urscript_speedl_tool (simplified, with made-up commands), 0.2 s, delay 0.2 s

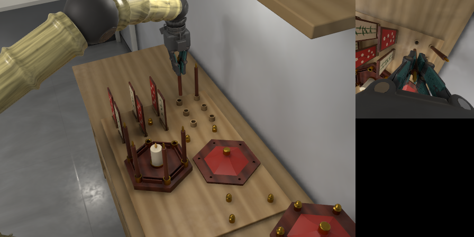R -35 777 1195, 1 100 -1, 93 0 37, 8. Base. Camera 974, -3 65 76, 100 5 0

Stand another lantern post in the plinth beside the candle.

speedl(in_tool([-0.205, -0.090, -0.025, 0.00, 0.00, 0.00]), a=5)
rq_move(255)
set_base([0.000, 0.000, 0.00])
